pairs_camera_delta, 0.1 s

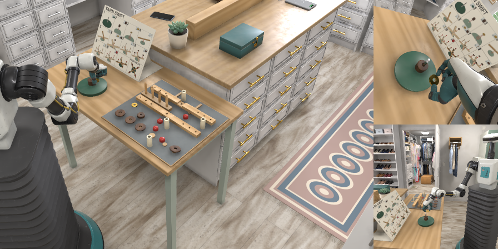R -468 -226 1993, -1 73 69, 13 -68 72, 15, tips 17 25 107, 18 67 108, 6 45 64, -10 42 57, -22 41 52. Base. Camera 2088, 2 -73 -69

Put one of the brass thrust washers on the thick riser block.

position x=-12 y=-23 z=-2 rotation rx=-0.1 ry=+0.9 rz=+1.0 grip=-15 thumb thumb_x=+0 thumb_y=+2 thumb_z=-2 index index_x=+0 index_y=-3 index_z=-1 middle middle_x=+0 middle_y=+0 middle_z=+0 ring ring_x=+0 ring_y=+0 ring_z=+0 little little_x=+1 little_y=+0 little_z=+0 | base forward=+0 left=+0 turn_left=+0.0
